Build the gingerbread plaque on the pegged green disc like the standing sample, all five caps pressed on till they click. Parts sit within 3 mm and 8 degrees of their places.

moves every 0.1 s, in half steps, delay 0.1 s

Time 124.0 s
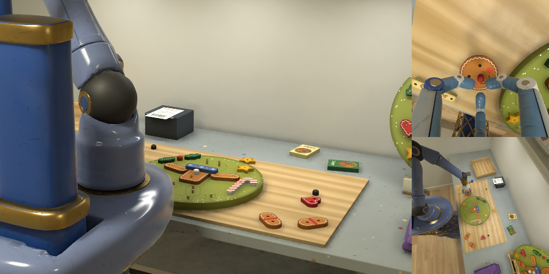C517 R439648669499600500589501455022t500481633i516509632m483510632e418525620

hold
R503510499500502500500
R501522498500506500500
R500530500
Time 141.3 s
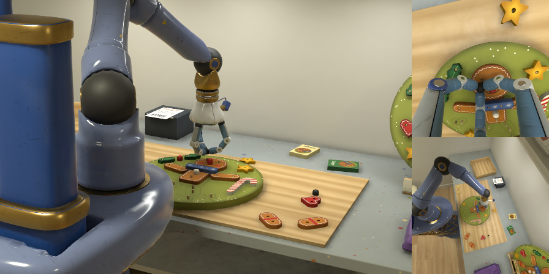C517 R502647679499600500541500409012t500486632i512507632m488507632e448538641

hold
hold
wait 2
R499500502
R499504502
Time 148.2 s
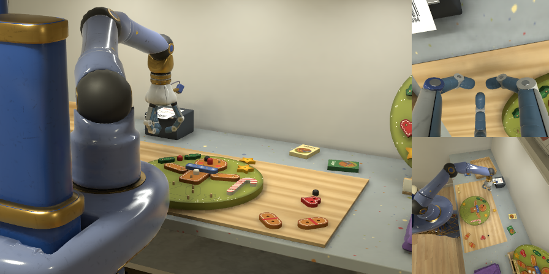C517 R468646722499600500541500409023t500481633i517510633m483510632e438559651

B501543500
B501545500
B500544500
B500539500
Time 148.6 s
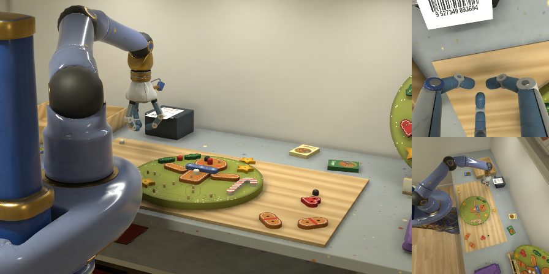C517 R452646730499600500541500409023t500481633i517510633m483510632e422559658

B500532500
B500523500
B500512500
hold
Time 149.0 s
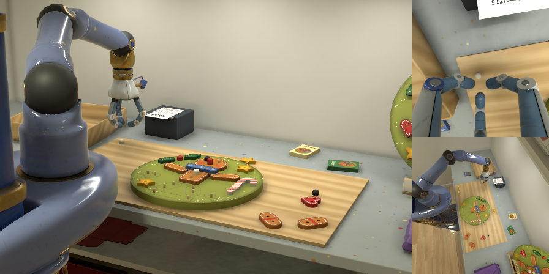C517 R439646736499600500541500409023t500481633i517510633m483510632e409559665

hold
hold
hold
hold
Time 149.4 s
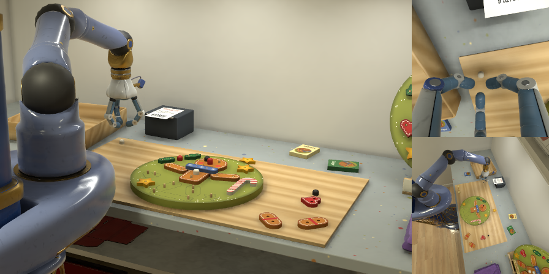C517 R439646736499600500541500409023t500481633i517510633m483510632e409559665

hold
R499502497
R497512496
R497522496
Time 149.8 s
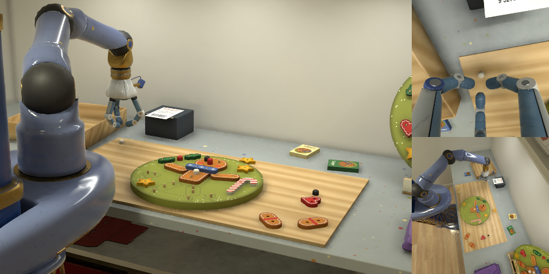C517 R439646736499600500541500409023t500481633i517510633m483510632e409559665

R497532496
R499538497
R499542497
R498540499
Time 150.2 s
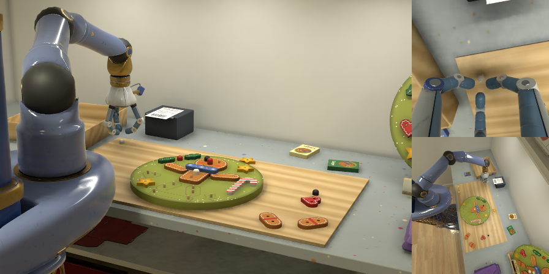C517 R439652735499600499541500409023t500481633i517510633m483510632e409561665

R500530500
R500518500
R501510498
hold
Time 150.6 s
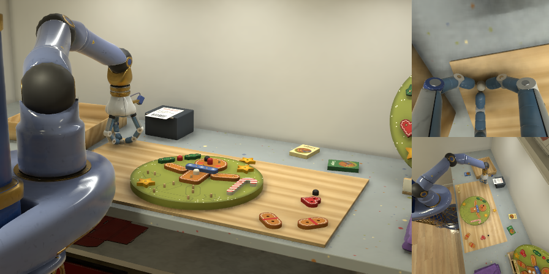C517 R439659735499600500541500409023t500481633i517510633m483510632e409565666

hold
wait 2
Rt500506500i496497500m504498500
hold
Rt500505500i495497500m504498500
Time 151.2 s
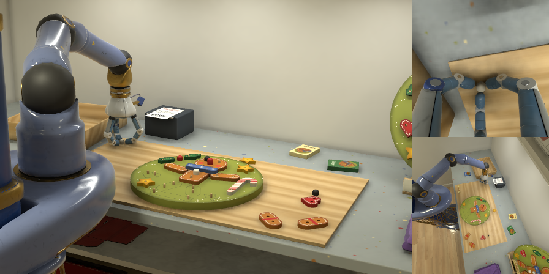C517 R439659735499600500541500409021t500482633i516509633m484509633e409565666

Rt500504500i495497500m504497500
Rt500500499i498499499m501499499
Rt500501498i497498497m503498497
hold
